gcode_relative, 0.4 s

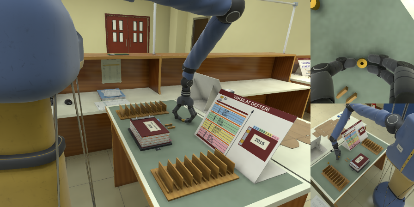R 485 -726 805, 0 0 -100, -56 -83 0, 26, tips 0 -26 158, 15 23 160, -15 23 160. Base. Camera -664 -379 1333, 94 -12 -33, -12 -99 3

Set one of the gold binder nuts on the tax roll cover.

G91 G1 X0.0 Y0.0 Z0.0 A0.0 B0.0 C0.0 S13.9
M100 (thumb) 0.0 4.4 0.2
M100 (index) 0.0 -5.8 0.0
M100 (middle) 0.0 -5.8 0.0
